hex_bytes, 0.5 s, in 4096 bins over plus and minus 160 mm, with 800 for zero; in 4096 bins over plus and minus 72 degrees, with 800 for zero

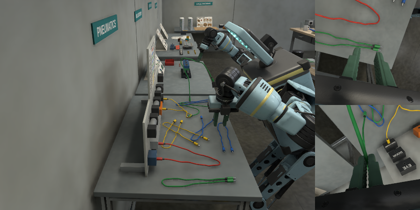R 287 451 1808, -39 92 -6, -30 -19 -94, 5. L 242 482 902, 0 97 25, 100 1 -1, 26. Base. Camera 761, -1 40 91, 100 2 0

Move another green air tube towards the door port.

7F0763B2B8B183678DFFF800800800800800800C34800800800
